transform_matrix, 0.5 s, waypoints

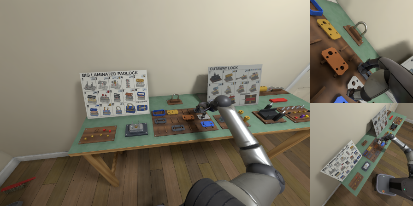R 371 -545 51, 0 1 -100, 90 -43 0, 49, tips 12 9 104, 20 70 105, 5 70 105, -8 34 55. Base. Head -32 40. Camera 122 -48 543, 65 -41 -64, -53 -85 0
matrix: 0.430 0.903 0.003 0.371 0.903 -0.430 0.009 -0.545 0.009 -0.002 -1.000 0.051; gripper: 0.049; thumb: 0.012 0.009 0.104; index: 0.020 0.070 0.105; middle: 0.005 0.070 0.105; ring: -0.008 0.034 0.055
base: 0.000 0.000 0.000
head: -0.559 0.697

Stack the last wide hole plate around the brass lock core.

matrix: 0.432 0.902 0.002 0.355 0.902 -0.432 0.003 -0.589 0.004 0.001 -1.000 0.046; thumb: 0.012 0.008 0.104; middle: 0.005 0.071 0.105
head: -0.556 0.697
